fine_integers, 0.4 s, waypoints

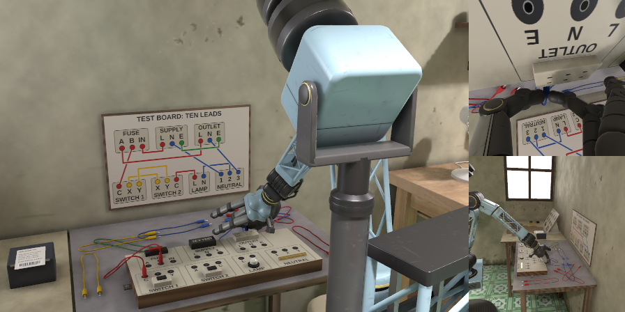R 711 -135 875, 64 7 -76, 19 95 24, 4, tips 0 -16 158, 30 111 168, 0 12 160, -30 110 168. Camera -469 645 1519, 82 -51 -27, -53 -85 0
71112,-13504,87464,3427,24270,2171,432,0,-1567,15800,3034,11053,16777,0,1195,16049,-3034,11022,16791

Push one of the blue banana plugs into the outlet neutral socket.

70519,-13358,88107,3351,26461,2700,0,0,-1336,15668,3034,10976,16813,0,736,15825,-3034,10923,16891
